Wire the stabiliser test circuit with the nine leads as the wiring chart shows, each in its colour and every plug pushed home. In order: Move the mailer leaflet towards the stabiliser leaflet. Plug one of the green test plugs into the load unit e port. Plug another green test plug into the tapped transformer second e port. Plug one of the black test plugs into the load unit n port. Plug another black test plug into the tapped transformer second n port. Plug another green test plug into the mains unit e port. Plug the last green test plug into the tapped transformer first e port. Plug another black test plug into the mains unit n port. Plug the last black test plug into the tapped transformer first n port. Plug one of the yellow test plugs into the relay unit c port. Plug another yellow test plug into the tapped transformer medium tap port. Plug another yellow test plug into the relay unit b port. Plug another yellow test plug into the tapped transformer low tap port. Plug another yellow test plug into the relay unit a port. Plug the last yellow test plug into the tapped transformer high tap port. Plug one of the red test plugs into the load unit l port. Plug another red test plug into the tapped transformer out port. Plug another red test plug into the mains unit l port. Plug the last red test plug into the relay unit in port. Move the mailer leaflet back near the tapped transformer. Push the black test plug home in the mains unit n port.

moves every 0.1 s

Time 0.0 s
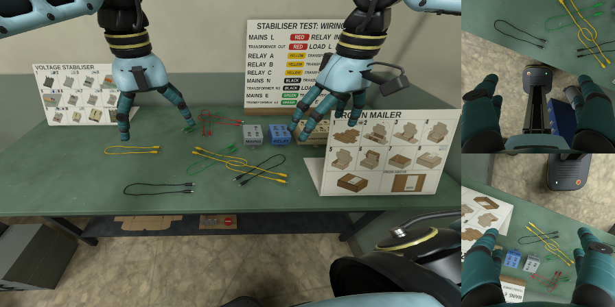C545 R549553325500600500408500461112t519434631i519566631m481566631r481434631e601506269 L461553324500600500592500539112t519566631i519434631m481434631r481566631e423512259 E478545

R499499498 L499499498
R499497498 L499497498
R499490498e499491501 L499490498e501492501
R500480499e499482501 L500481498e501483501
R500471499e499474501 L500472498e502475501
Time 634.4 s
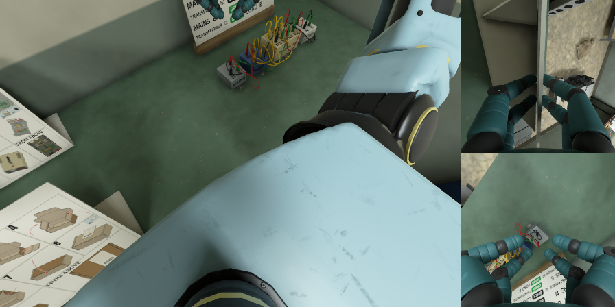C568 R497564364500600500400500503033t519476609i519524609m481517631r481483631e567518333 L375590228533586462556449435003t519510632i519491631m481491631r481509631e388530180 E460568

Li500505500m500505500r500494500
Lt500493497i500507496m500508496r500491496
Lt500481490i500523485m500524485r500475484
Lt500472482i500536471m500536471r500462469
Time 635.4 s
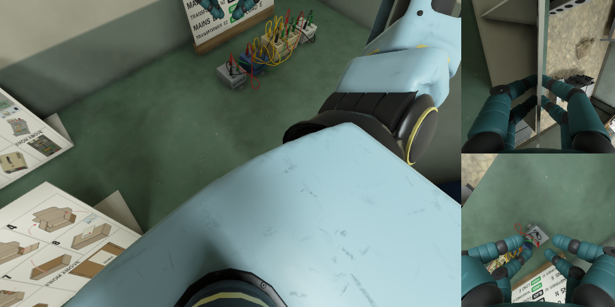C568 R497564364500600500400500503033t519476609i519524609m481517631r481483631e567518333 L374590227533586462556449435000t519506629i519494630m481494630r481506630e388530180 E460568

hold
L504496496502500501500
L507494492503500503500
L512490487506500505500e507513471
L516488483508500507500e510522463
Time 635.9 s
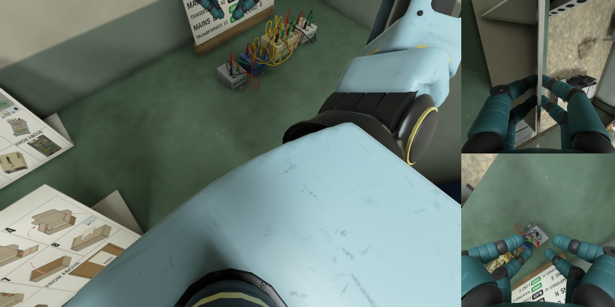C568 R497564364500600500400500503033t519476609i519524609m481517631r481483631e567518333 L376589226531588464558453433000t519506629i519494630m481494630r481506630e389531175 E460568

L518486479510500508500
L520486476510500509500
L521487476511500509500
Re499500500 L522489476510500508500e523529463
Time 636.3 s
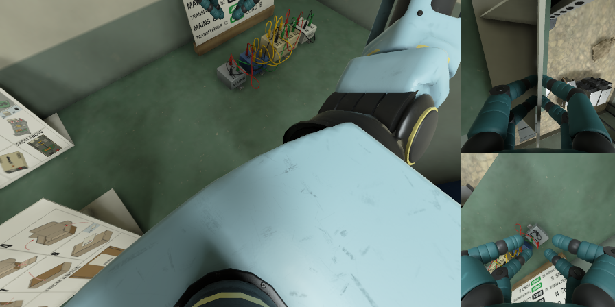C568 R497564364500600500400500503033t519476609i519524609m481517631r481483631e567519334 L381585219521594475562467429000t519506629i519494630m481494630r481506630e395541161 E460568

L520490478509500507500e522523468
L517489480507499506500e521514472
Re499499500 L511483485e515500482
Re499499500 L507476493502499502500e506488493
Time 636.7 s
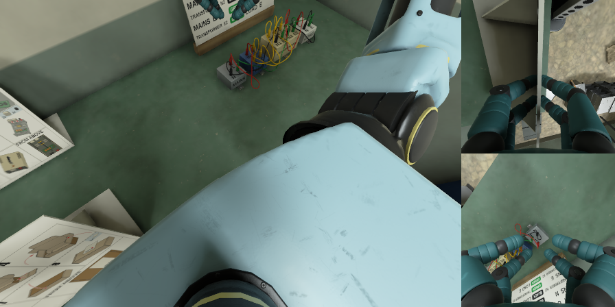C567 R497564364500600500400500503033t519476609i519524609m481517631r481483631e567519334 L387582214514598484564478426000t519506629i519494630m481494630r481506630e402547152 E460568

L512476508500498501500e495485506
L520480522500496500500t500474483r500461465
L529487534500494500500
L534493541500492500500
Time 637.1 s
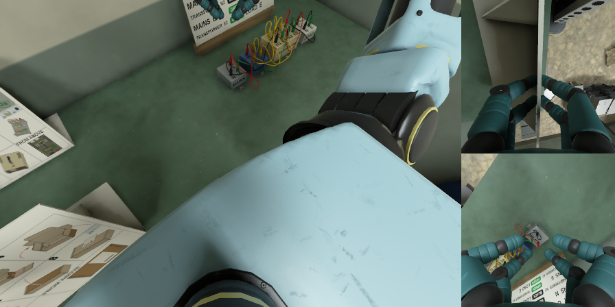C567 R497565364500600500400500503033t519476609i519524609m481517631r481483631e567518334 L391576218514598484567479428000t519507629i519494630m481494630r481506630e399543155 E460568

L538496545500492500500
L539498546501491499500
L540499547501491499500
L540499546501491499500
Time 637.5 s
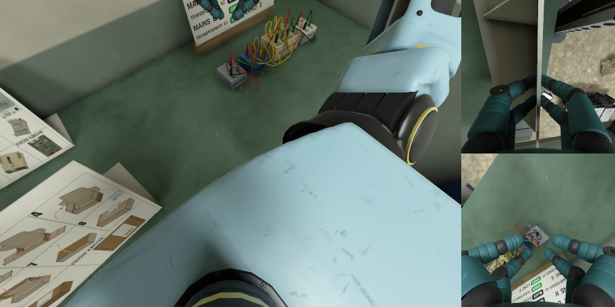C568 R497565364500600500400500503033t519476609i519524609m481517631r481483631e567518333 L403575233515598485573479435000t519506629i519494630m481494630r481506630e391541167 E460568

L540499547501491500500
L539499547501491500500
L539499547501490500500
L539499546501490499500
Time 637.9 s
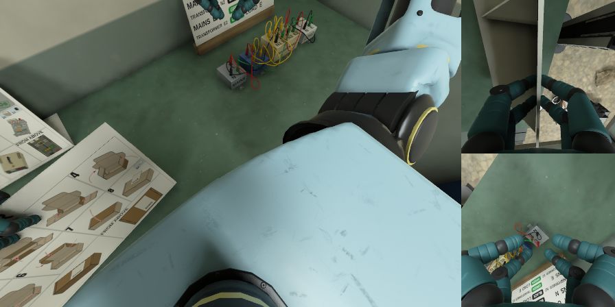C568 R497565364500600500400500503033t519476609i519524609m481517631r481483631e567518333 L414575248516598487579479442000t519506629i519494630m481494630r481506630e386539183 E460568

L540499546501490499500
L540499546501491499500
L539499546501491500500
L538500545501491500500t500474484m500539465
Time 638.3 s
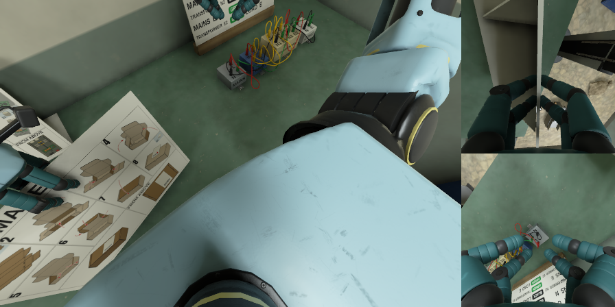C568 R497565364500600500400500503033t519476609i519524609m481517631r481483631e567518333 L426575263518598489584479451000t519506629i519494630m481494630r481506630e384538202 E460568

L533500540501492500500
L527500532501493500500
L518499520e507495525
L510499510e504494512
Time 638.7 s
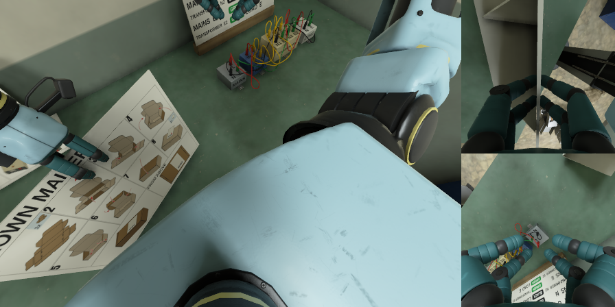C568 R497565364500600500400500503033t519476609i519524609m481517631r481483631e567518333 L435576273519598490588479457000t519506630i519494630m481494630r481506630e387536215 E460568

hold
hold
hold
hold
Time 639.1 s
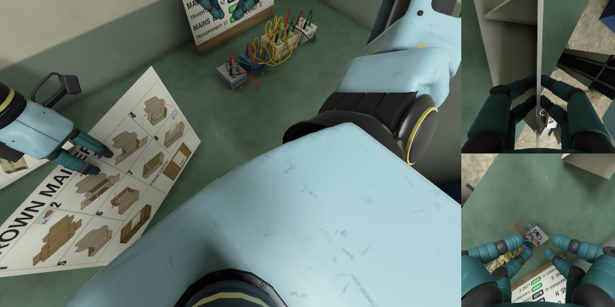C568 R497564364500600500400500503033t519476609i519524609m481517631r481483631e567518333 L436576275519598491588479458000t519506630i519494630m481494630r481506630e387535216 E460568

hold
hold
L499499498
hold
hold
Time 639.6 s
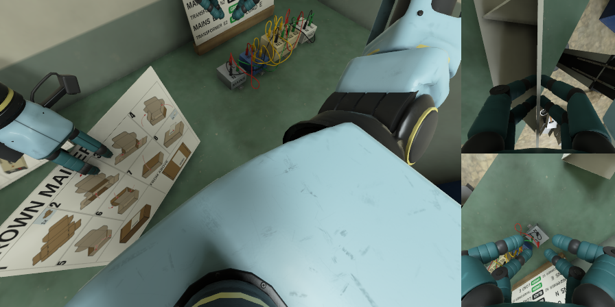C568 R497564364500600500400500503033t519476609i519524609m481517631r481483631e567518333 L436576275519598491588479458000t519506630i519494630m481494630r481506630e387535216 E460568

hold
hold
B500499499
B502494497
B504488493
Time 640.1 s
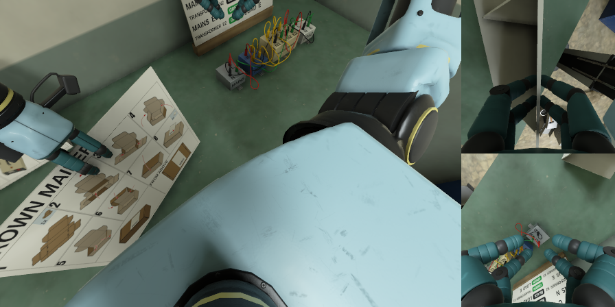C567 R497564364500600501400500503033t519476609i519524609m481517631r481483631e567518334 L436576276519598491588479458000t519506630i519494630m481494630r481506630e387535216 E460568

B505482489
B507476486
B509469482
B511464479
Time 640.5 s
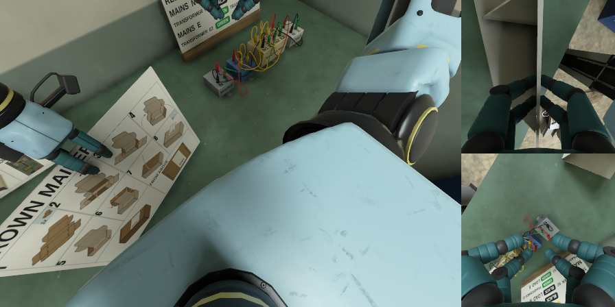C567 R497564364500600500400500503033t519476609i519524609m481517631r481483631e566518332 L436576276519598491588479458000t519506630i519494630m481494630r481506630e386535214 E460568

B512459476
Lt500475484m500539464r500460464 B513454473
B514449470
B515445468
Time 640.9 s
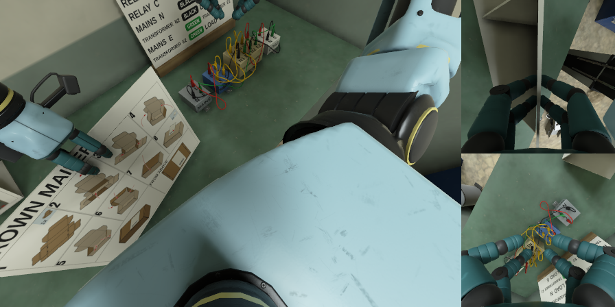C567 R497564364500600500400500503033t519476609i519524609m481517631r481483631e568518333 L436576275519598491588479458000t519507630i519494630m481494630r481506630e388535216 E460568

B516442466
B516439465
B517437463
B518435462
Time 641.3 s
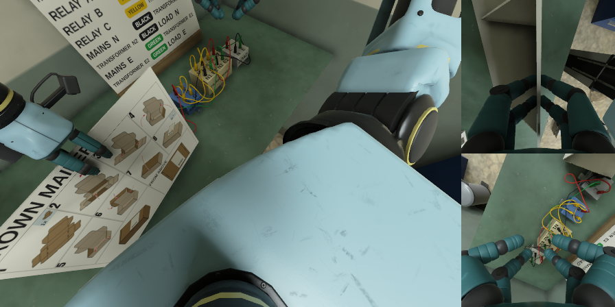C568 R497564364500600500400500503033t519476609i519524609m481517631r481483631e568518333 L436576275519598491588479458000t519506630i519494630m481495630r481506630e387535216 E460568

B518434461
Lt501471481i500536469m500533472r500456464 B517433460
L496505513499500500500t501468480i500532472m500524481r500450462 B494520512
Lm500519486r500446460 B486546528
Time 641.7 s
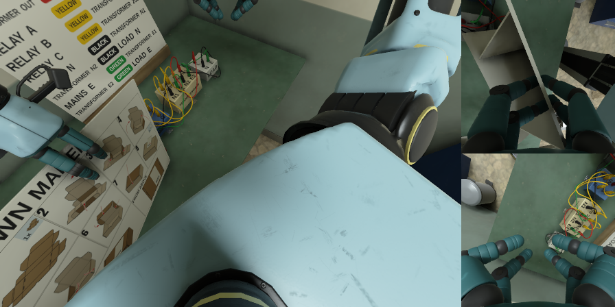C568 R495565365497600500400497504033t519476609i519524609m481517631r481483631e557518333 L434570274515598488590481460000t518509631i519497628m481511620r481522634e379533216 E460568

L473515498 B485546530
hold
hold
Lt499467479i500531474m500525478r500451462
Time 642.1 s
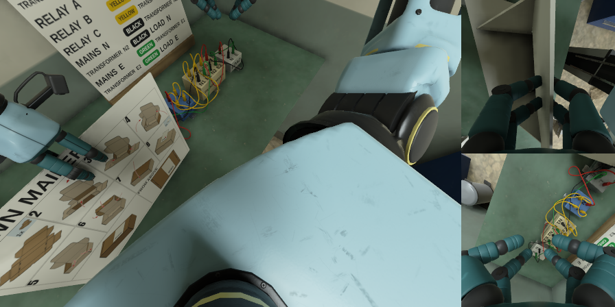C567 R498563365502600502400502503033t519476609i519524609m481517631r481483631e574518339 L437574275522597491587476457000t519511631i519499627m481502626r481513633e394535220 E460568

Li500531473m500530473r500455465
Lt499469480i500533470m500529474
Li500532472m500528476
Lt500471481i500533471m500528475r500453464
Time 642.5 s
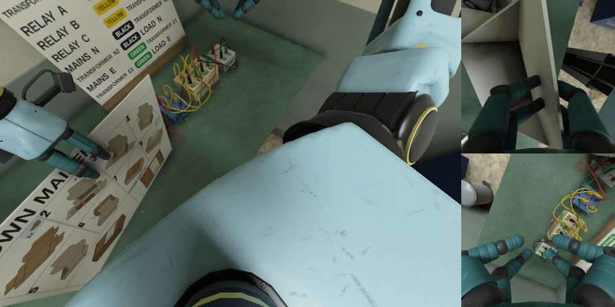C568 R496565364499600500400499503033t519476609i519524609m481517631r481483631e564519332 L436572273518598489589479459000t519509631i519498627m481504624r481514633e384534214 E460568

R488497493 L488501493501500498500t500472481i500532471 B500502500
Li500532471m500527476r500453463
Li500533470
Li500532471r500454464
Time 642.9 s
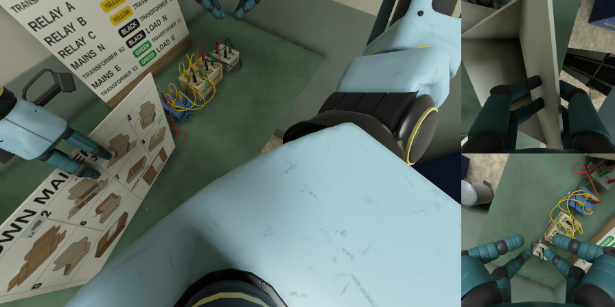C567 R498564364500600500400500503033t519476609i519524609m481517631r481483631e568519334 L437573274519598490588478458000t519510631i519498627m481504624r481514633e388534216 E460568

L504498501t499472481i500531472
L499499497
L493499492t499472481i500532472
L491498486i500533471
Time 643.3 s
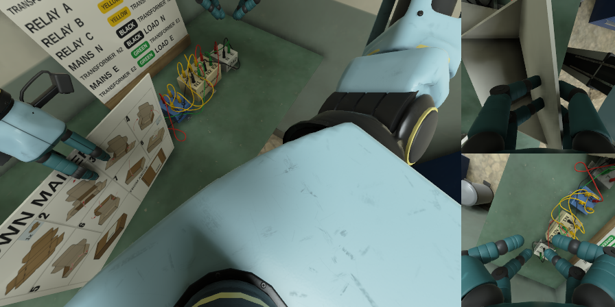C568 R498565364500600500400500503033t519476609i519524609m481517631r481483631e568519333 L436573273519598489588478458000t519510631i519498627m481504624r481514633e387534215 E460568

L490497481t499471481m500528475
L490496476500501501500t499472481i500532471
L489496473t500471481i500533471
L488496471
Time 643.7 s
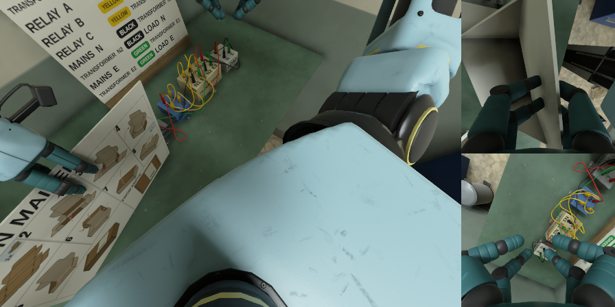C568 R498565364500600500400500503033t519476609i519524609m481517631r481483631e567519333 L433572266519598490588479458000t519510631i519498626m481504624r481514633e385535208 E460568

L487496471
L488496470
L489496470
L490496470
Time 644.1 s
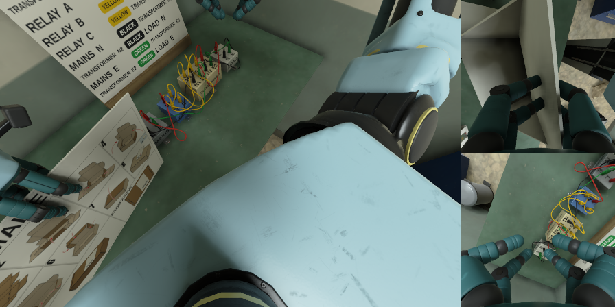C568 R498565364500600500400500503033t519476609i519524609m481517631r481483631e568519333 L429571257519598490588479457000t520510631i519498627m481504624r481514633e385536198 E460568

L491496470t499470481i500534471m500528473
L491496471
L492496472
L493496476
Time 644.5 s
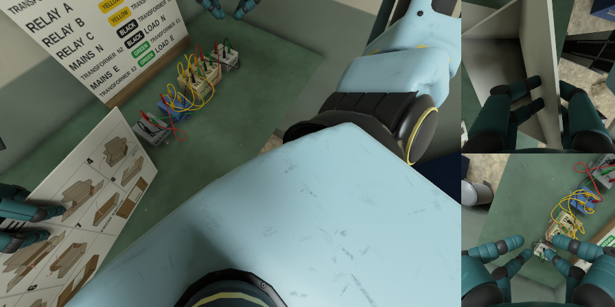C568 R498565365500600500400500503033t519476609i519524609m481517631r481483631e568519333 L426570248519598490588479458000t519510631i519498627m481504624r481514633e385537188 E460568

hold
L498498492
hold
hold
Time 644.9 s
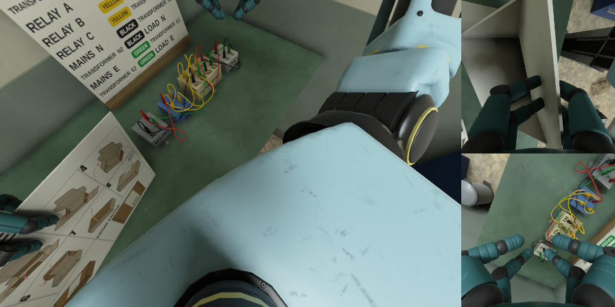C568 R498565365500600500400500503033t519476609i519524609m481517631r481483631e567519333 L425570245519598490588479458000t519510631i519498627m481504624r481514633e386537184 E460568

Li500533472m500529472r500454465
hold
hold
Li500534471
L501498498
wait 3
L507489498500503497500
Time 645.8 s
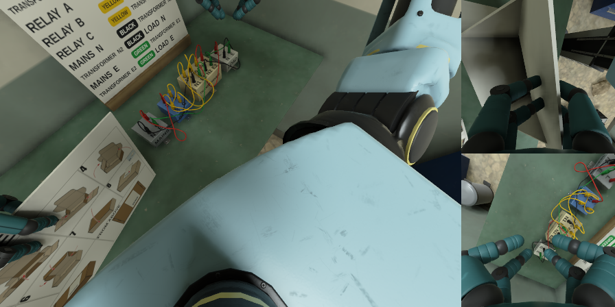C568 R498565365500600500400500503033t519476609i519524609m481517631r481483631e568519333 L426570245519598490588479457000t519510631i519498627m481504624r481514633e386537183 E460568

L514479499500506494500t499471482i500533472m500529471
L522468501500509491500
L528462504500511488500i500533473m500531468
L532460509500512487500e499484531
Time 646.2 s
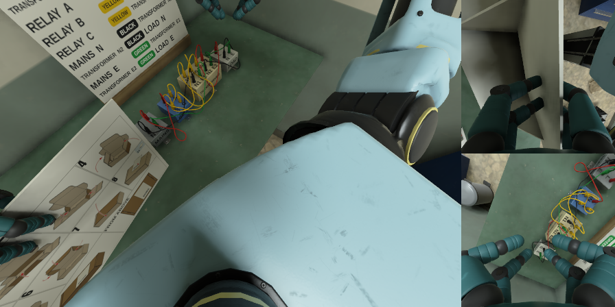C568 R498565365500600500400500503033t519476609i519524609m481517631r481483631e568519333 L431562246527596490582472450000t519510631i519499626m481503625r481513633e386535187 E460568

L536461514499512487500i500532473m500531468r500456466e499483537
L538465519498510488500e501482543
L538468523498509490500
L535475525498506492500t500468480i500530474m500532467r500458467
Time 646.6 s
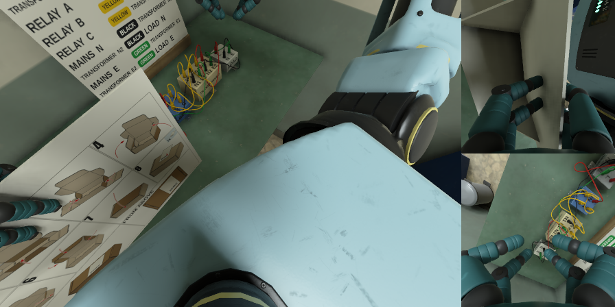C568 R498565365500600500400500503033t519476609i519524609m481517631r481483631e567519333 L443551251538591486570461440000t519511631i519500626m481502624r481512633e385530199 E460568

L531481523498504494500
L521489516499502496500
L512495508
L505499502
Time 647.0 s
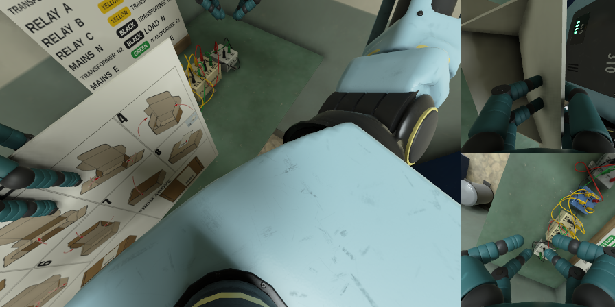C568 R498565364500600500400500503033t519476609i519524609m481517631r481483631e567519333 L450546257542589482565457438000t519511631i519500626m481503624r481512633e387527209 E460568

hold
hold
hold
B500499500
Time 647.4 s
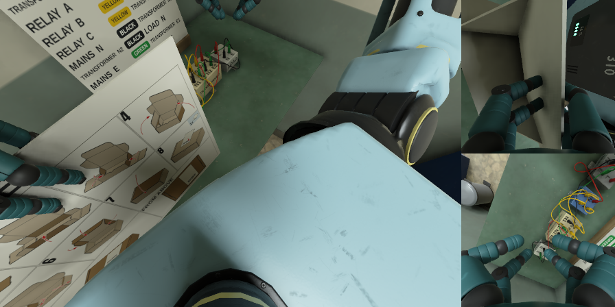C568 R498565364500600500400500503033t519476609i519524609m481517631r481483631e568519333 L451547258543589483565456438000t519511631i519500626m481503624r481512633e387527210 E460568

B501495498
B504487493
L502499500 B507477486
B509467480
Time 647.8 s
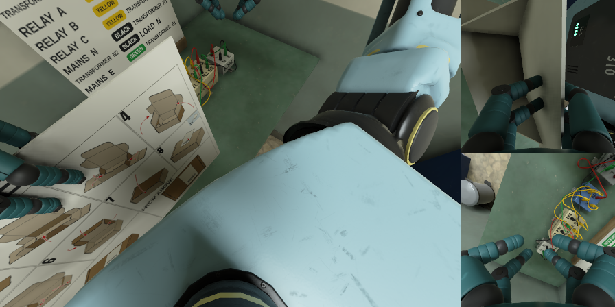C567 R498564365500600501400500503033t519476609i519524609m481517631r481483631e569519335 L451547258543589483565457438000t519511631i519500626m481503624r481512633e388528211 E460568

B512459476
Lt499469481m500532467 B514452472
B515446469
B516442466
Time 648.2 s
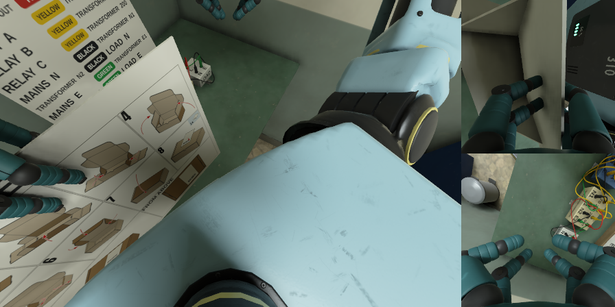C568 R498565365500600500400500503033t519476609i519524609m481517631r481483631e568519333 L451547258543589483565456438000t519511631i519500626m481503624r481512633e388527209 E460568

B517440465
B517438464
B516438464
B516441465
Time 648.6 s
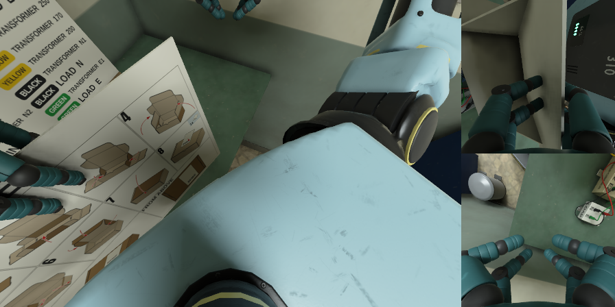C568 R498565364500600500400500503033t519476609i519524609m481517631r481483631e568519333 L451547258543589483565456438000t519511631i519500626m481503624r481512633e387527209 E460568

B515445467
Lt500469481i500531474m500532466r500457468 B514450471
B512457475
B510465479
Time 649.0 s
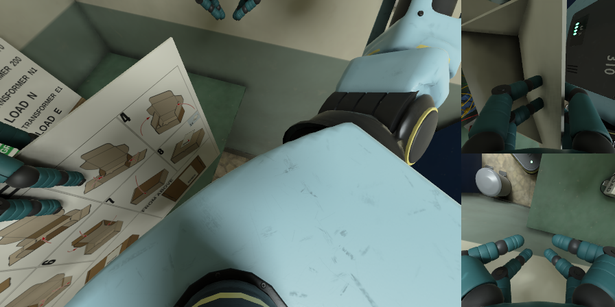C568 R498565364500600500400500503033t519476609i519524609m481517631r481483631e567519332 L451546257543589483565456438000t519511631i519500627m481503624r481512633e386527208 E460568

B508474484
B506483490
hold
hold
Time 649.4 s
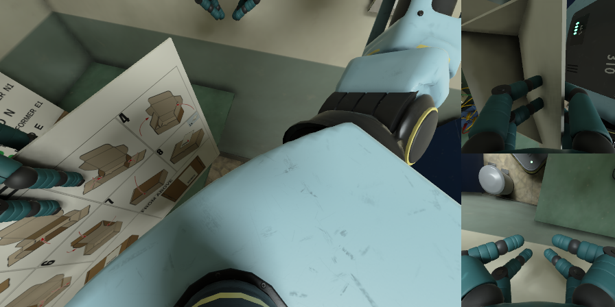C568 R497565364500600500400500503033t519476609i519524609m481517631r481483631e567518332 L450546257543589483565456438000t519511631i519500627m481503624r481512633e386528208 E460568

Lm500532465
hold
hold
hold
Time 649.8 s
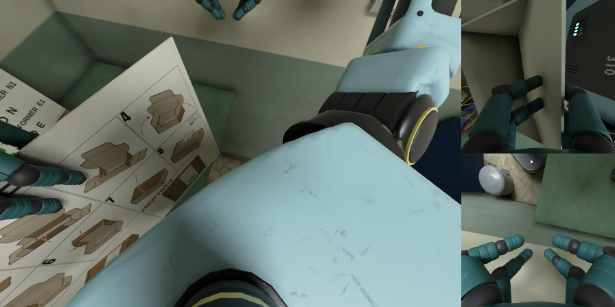C567 R498565365500600500400500503033t519476609i519524609m481517631r481483631e568519334 L451547258543589483565457438000t519511631i519500627m481503624r481512633e387527210 E460568

hold
hold
hold
L501503506500497500500
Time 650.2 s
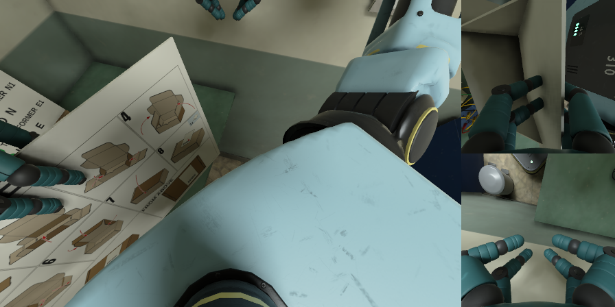C568 R498565364500600500400500503033t519476609i519524609m481517631r481483631e568519333 L451547258543589483565456438000t519511631i519500627m481503624r481512633e387527209 E460568

L503508517500495500500m500532464
L505514529499492499500
L506518537499489499500
L507521540499488499500
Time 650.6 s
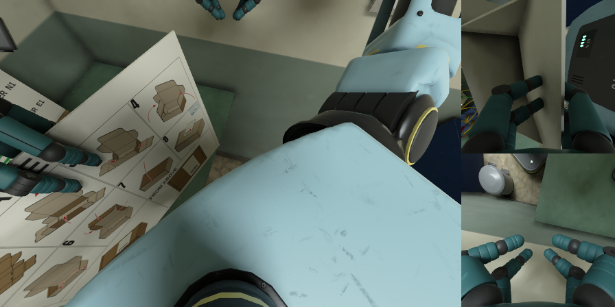C568 R498565365500600500400500503033t519476609i519524609m481517631r481483631e567519333 L452550265545588485569455443000t519511631i519500627m481503624r481512633e388528214 E460568

L507523541500487499500
L507523541500488499500
L507524541500488499500
L507524541500488499500
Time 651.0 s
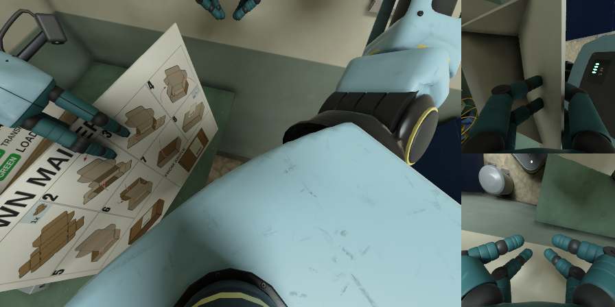C568 R498565364500600500400500503033t519476609i519524609m481517631r481483631e568519333 L454558279547587489575453453000t519511631i519500627m481503624r481512633e390531222 E460568

L507525541500488500500
L507527540500488500500m500532463r499458469
L507529538500489500500e510508522
L506532533501492499500e509509519
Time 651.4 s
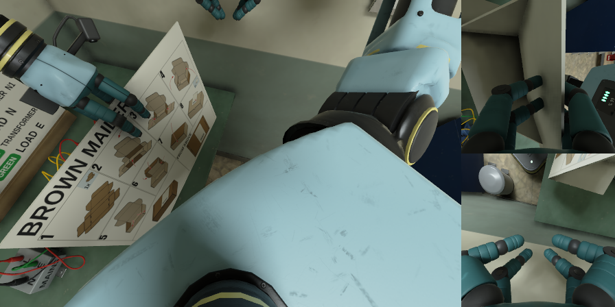C568 R498565364500600500400500503033t519476609i519524609m481517631r481483631e568519333 L456566292549587494580453463000t519511631i519500627m481503623r481513633e393533229 E460568

L505536528501494499500
L504539521
L503539515
L502534509
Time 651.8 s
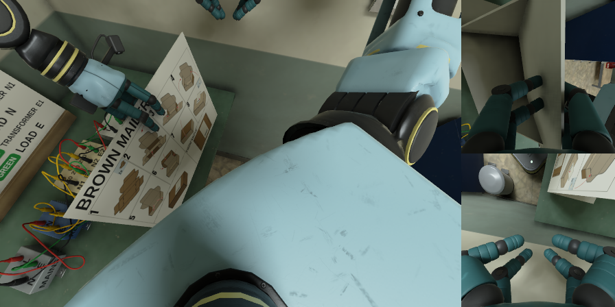C568 R498565364500600500400500503033t519476609i519524609m481517631r481483631e567519333 L457577300550587496581452467000t519511631i519500627m481503623r481513633e395538234 E460568

L500528504
L494519502500500498500
L488514502499500495500
L480511504498500491500
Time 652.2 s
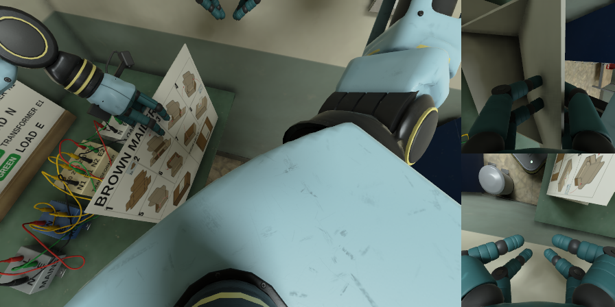C568 R498565364500600500400500503033t519476609i519524609m481517631r481483631e567519333 L456586302552586496580450467000t519511631i519500627m481503623r481513633e395542235 E460568

L476512505497500489500
L472513506496500487500
L472515507496500487500
L473515507496500487500
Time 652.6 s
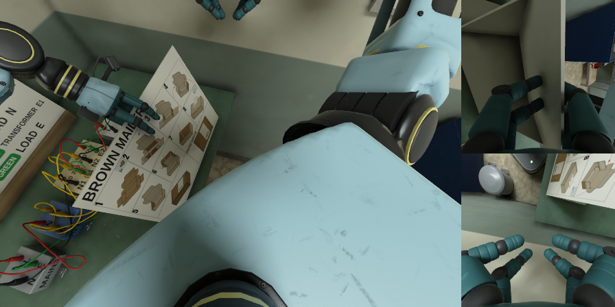C568 R498565364500600500400500503033t519476609i519524609m481517631r481483631e568519333 L450589304561579494574440469000t519511631i519500627m481503623r481513633e394548234 E460568

L476515506496500488500
L480514504497500490500m500532462r499457469
L485511503497499492500
L491507501
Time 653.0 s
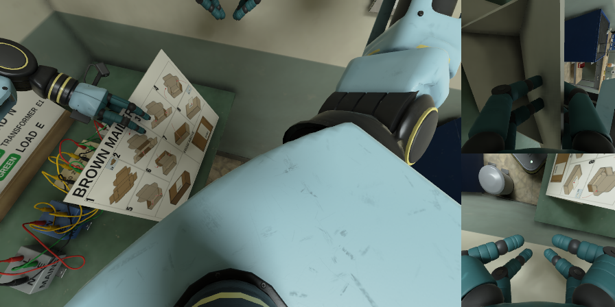C568 R498565364500600500400500503033t519476609i519524609m481517631r481483631e568519333 L442593306572569491565429471000t519511631i519500627m481503623r481513633e396554235 E460568

L495504500
hold
hold
hold
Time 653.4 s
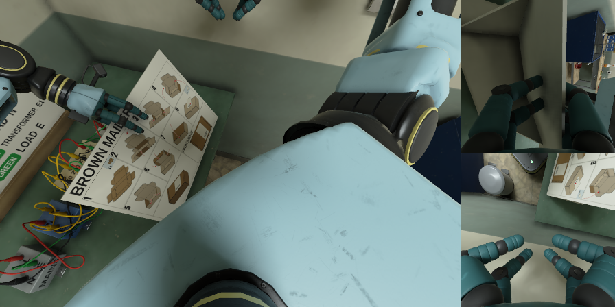C568 R497565365500600500400500503033t519476609i519524609m481517631r481483631e567519333 L440593307574567491563427473000t519511631i519500626m481503623r481513633e395554236 E460568

hold
L499500499500500500500
hold
hold
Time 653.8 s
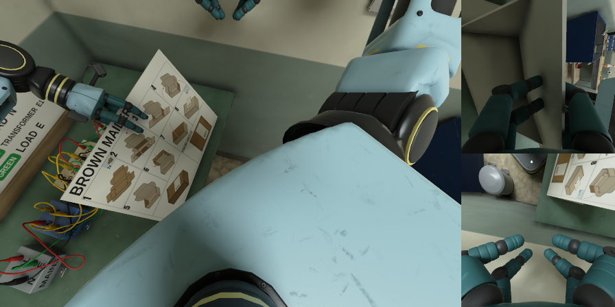C568 R497565365500600500400500503033t519476609i519524609m481517631r481483631e567519333 L440593307573567491563427472000t519511631i519500626m481503623r481513633e395554236 E460568

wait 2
L500499498
L500499498500500500500
hold
Li500530474
Lt500470481i500529474
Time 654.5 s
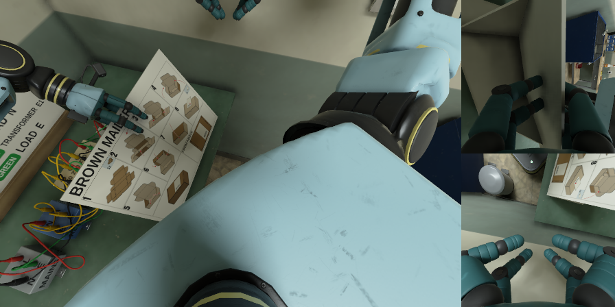C568 R498565364500600500400500503033t519476609i519524609m481517631r481483631e568519333 L440593307573567491563428472000t519511631i519500627m481503623r481513633e396554235 E460568

Li500530474r500458470
Lt500471481i500529474
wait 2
Lt500481489i500520484m500525477r500470483
Lt500497499i500503497m500507496r500492498
Lt500504500i500496500m500498500r500502500
Lt500506500i500495500m500497500r500503499
Lt500508500i500491501m500493501r500508499
Lt499518500i500475504m500473506r500519497
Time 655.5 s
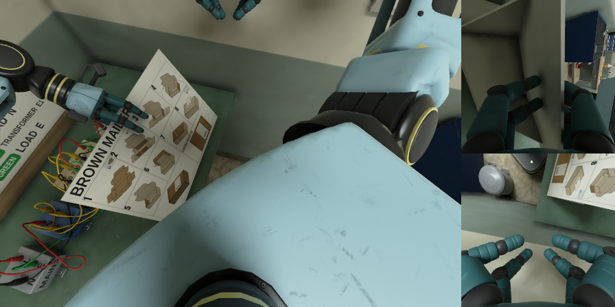C568 R498565364500600500400500503033t519476609i519524609m481517631r481483631e568519333 L440593307573567491563428472006t520517631i519495626m481499624r481517633e396554235 E460568

Lt499519500i500472504m500463506r500522497
Lt499514500i500476503m500472505r500515498
Lm500484502r500506499
hold
